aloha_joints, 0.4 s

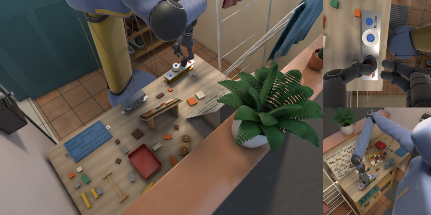R joints 91 39 -116 130 -69 -12 26, 499 -162 121, -7 1 -100, -89 46 7, 17, tips 0 -20 157, 15 20 161, -15 19 160. Torso joints 813. Base. Camera 721 -1112 1009, -19 51 -84, 93 36 1
[1.592, 0.674, -2.027, 2.271, -1.210, -0.201, 0.447, 0.11, 0.000, -0.020, 0.157, 0.015, 0.020, 0.161, -0.015, 0.019, 0.160, 0.813, 0.000, 0.000, 0.000]

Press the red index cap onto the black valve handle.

[1.582, 0.674, -2.029, 2.262, -1.206, -0.210, 0.438, 0.12, 0.000, -0.022, 0.160, 0.015, 0.020, 0.160, -0.015, 0.019, 0.160, 0.813, 0.000, 0.000, 0.000]
